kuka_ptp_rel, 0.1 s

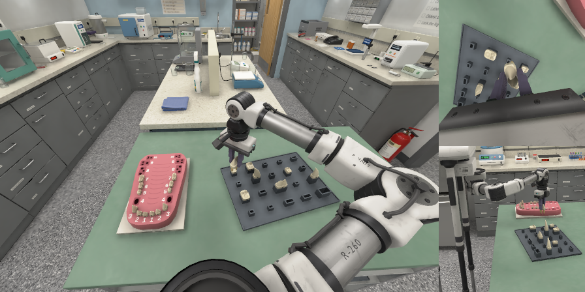R joints 71 97 -80 116 101 -96 -94, 663 -90 161, 0 0 -100, 64 77 0, 23. Torso joints 671. Base. Head -3 42. Camera 253 -5 609, 74 -5 -67, -6 -100 0

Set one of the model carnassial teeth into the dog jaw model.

PTP_REL {A1 -4.01, A2 0.37, A3 -0.43, A4 -0.55, A5 0.20, A6 0.53, A7 0.09}
GRIP(0.0)
